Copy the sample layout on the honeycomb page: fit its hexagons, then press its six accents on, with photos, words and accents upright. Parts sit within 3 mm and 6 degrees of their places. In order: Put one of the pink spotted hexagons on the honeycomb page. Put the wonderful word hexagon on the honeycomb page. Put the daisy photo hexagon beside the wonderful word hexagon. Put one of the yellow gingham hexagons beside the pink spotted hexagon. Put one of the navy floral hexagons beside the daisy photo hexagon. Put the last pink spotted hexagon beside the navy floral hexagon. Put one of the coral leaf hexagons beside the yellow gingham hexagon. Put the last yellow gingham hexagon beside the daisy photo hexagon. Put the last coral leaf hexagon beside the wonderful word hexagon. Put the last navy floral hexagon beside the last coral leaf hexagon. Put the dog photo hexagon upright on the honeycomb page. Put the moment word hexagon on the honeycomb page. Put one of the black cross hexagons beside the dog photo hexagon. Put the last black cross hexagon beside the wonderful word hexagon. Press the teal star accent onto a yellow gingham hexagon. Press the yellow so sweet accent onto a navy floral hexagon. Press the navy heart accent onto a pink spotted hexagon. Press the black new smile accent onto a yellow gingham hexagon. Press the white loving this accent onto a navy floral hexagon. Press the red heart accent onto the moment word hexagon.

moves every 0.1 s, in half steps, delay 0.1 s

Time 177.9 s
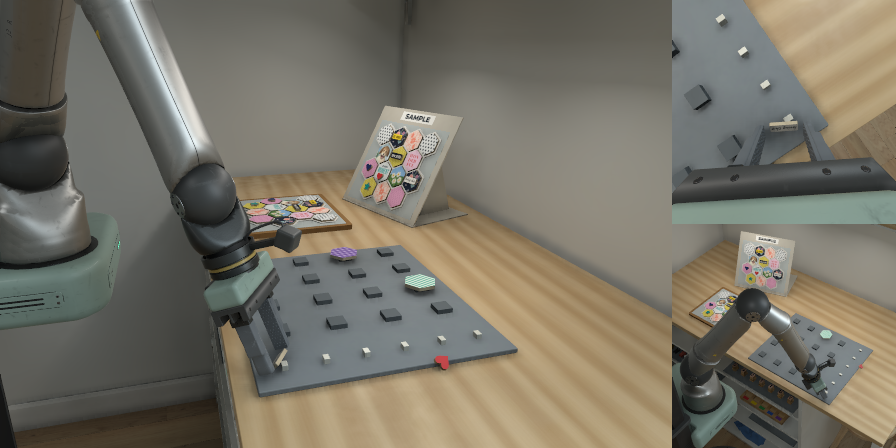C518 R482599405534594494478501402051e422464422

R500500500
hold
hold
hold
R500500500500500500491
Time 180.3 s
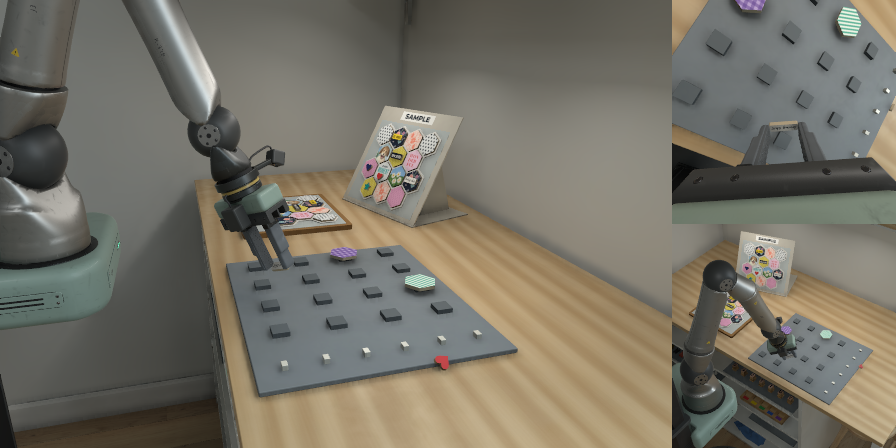C518 R479586458538592501581467452037e414452457

R494500590480444496500
R495500588482446497500
R494500590480446496500
R494500595478444496500
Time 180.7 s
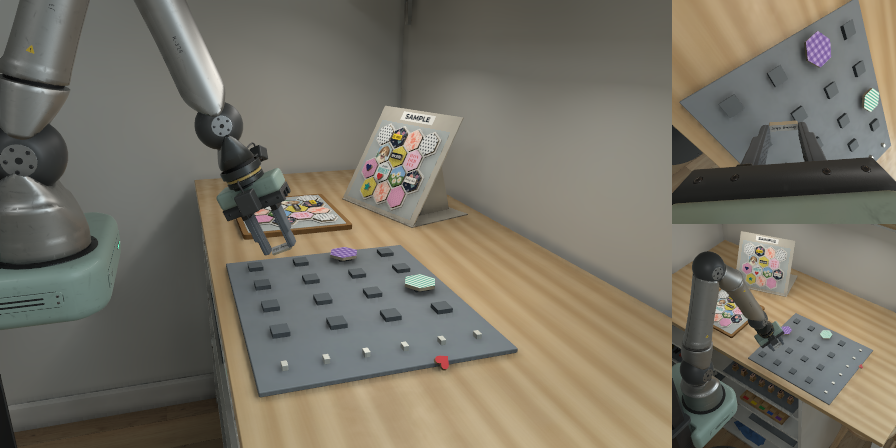C518 R477586475539592503592461490037e413452468

R495500599478440496500
R495500599478438496500
R494500601476438495500
R491500602476438495500
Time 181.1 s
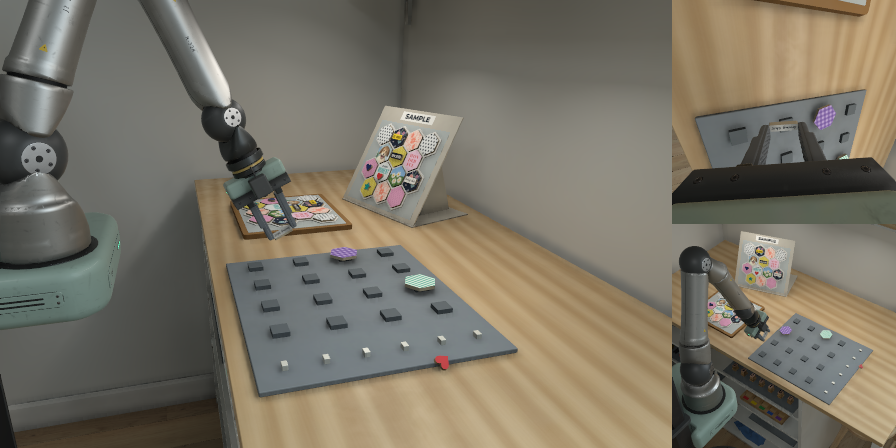C518 R476586500541591506580461545037e407454487

R492500600477440493500
R495500599477440493500
R494500601475440492500
R494500601475438492500e482518549
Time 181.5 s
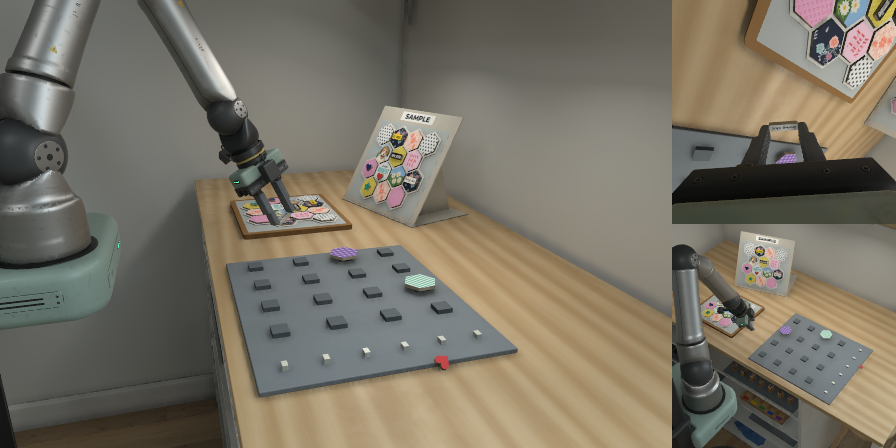C518 R474586519542590508553468579037e404457496

R493504598475438492500
R495510593476440490500
R496516580476440490500
R496522563476440490500
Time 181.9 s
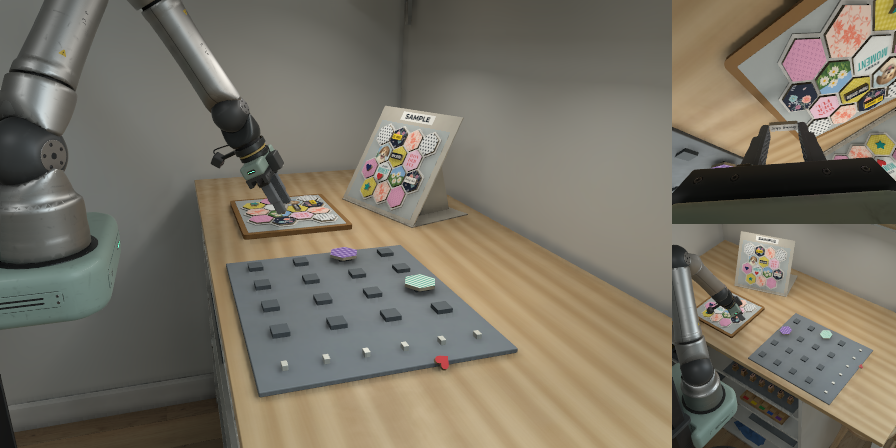C518 R473588541544589511508485598037e401461507

R499526540480448492500
R498524521485464494500
R500516506491480496500
R500506500
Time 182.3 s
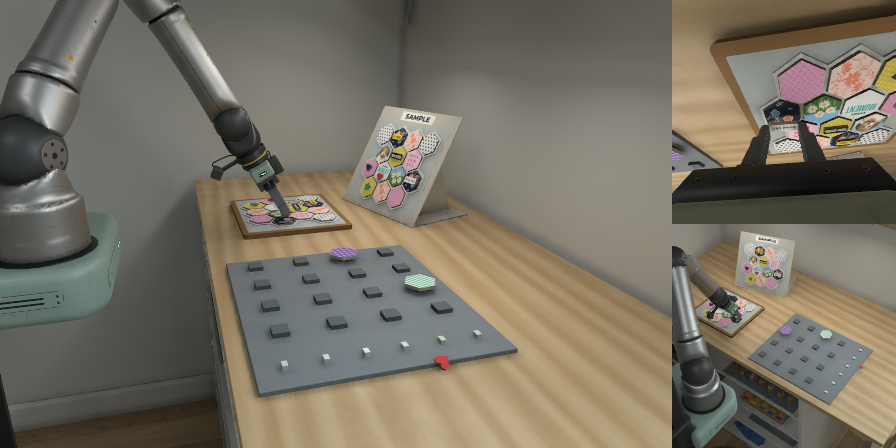C518 R472593548545588513473500596037e401466514

R500502500500498500500
hold
hold
R496508499
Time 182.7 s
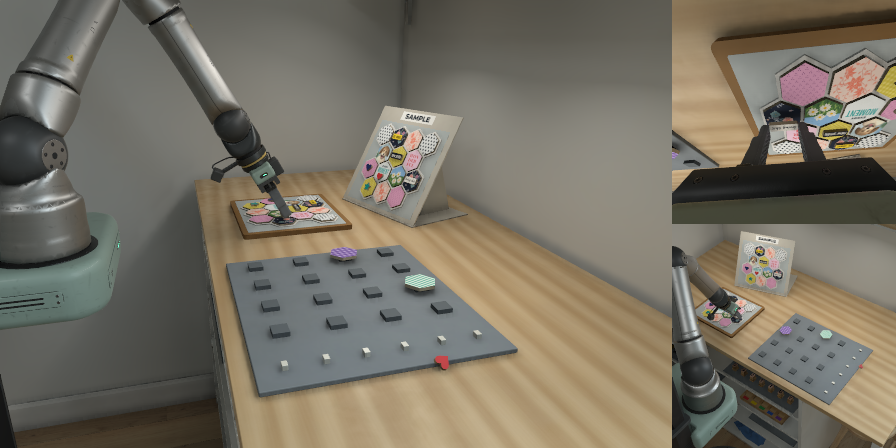C518 R472594548545588513471500596037e401467515

R496514499
R498514499
R501510498
R503506499
